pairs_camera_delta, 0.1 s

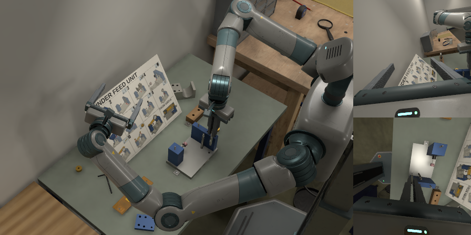R 141 57 1720, -4 65 76, -79 -49 38, 8. L -191 -77 1503, 24 -60 76, 92 38 2, 128. Camera 1487, 4 -65 -76

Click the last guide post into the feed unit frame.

R: position x=-2 y=+23 z=+26 rotation rx=-0.2 ry=-0.2 rz=+0.1 grip=-8 | L: position x=+0 y=-1 z=+0 rotation rx=+0.0 ry=-0.1 rz=+0.1
